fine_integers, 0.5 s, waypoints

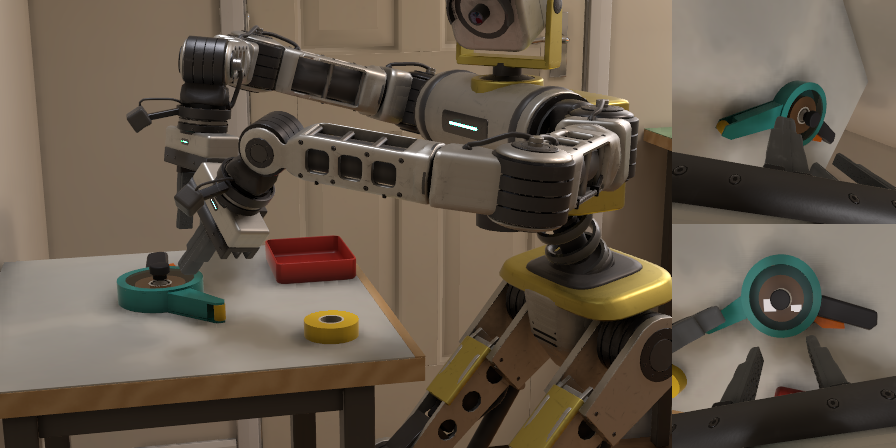R 516 -4 94, 13 3 -99, 18 -98 0, 50. L 553 80 68, 31 -56 -77, 9 -78 61, 0. Base. Camera 955 1322 445, -42 -87 -25, -90 44 -2
51567,-426,9385,-31084,-2747,-2030,4998,55302,8027,6818,24636,2507,3516,0,0,0,0

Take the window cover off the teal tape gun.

56648,-2,7423,-30850,-3591,-2747,4998,55292,8044,6856,24613,2512,3533,0,-14,-1,-1
